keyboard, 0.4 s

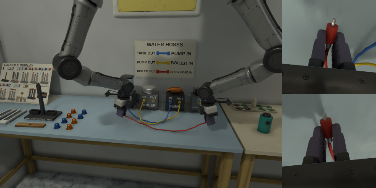R 351 488 937, 19 98 2, 11 0 -99, 14. L -116 489 1045, -16 98 10, 53 0 85, 14. Base. Camera 549, 0 34 94, 100 1 0

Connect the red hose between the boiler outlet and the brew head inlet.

R> d11 r15 w33 q16 x14 L> d27 r15 w22 e15 x14
